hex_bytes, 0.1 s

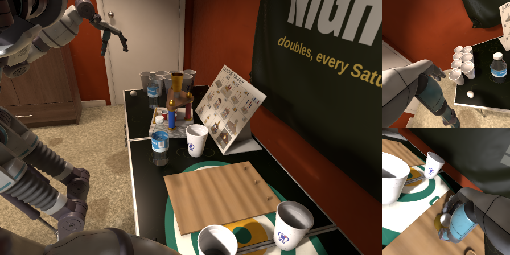R 181 569 160, 2 100 1, 88 -2 48, 47, tips 22 24 153, 34 92 155, 9 91 155. L -417 340 1364, 1 100 2, -69 3 -72, 119, tips 21 14 152, 30 -130 154, 6 -130 154. Base. Camera 624, 2 52 86, 100 -5 0

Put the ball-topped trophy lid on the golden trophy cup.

800800800800800800C388008208008007D18008007D7800800800800800800800000800800800800800800800800800800800800
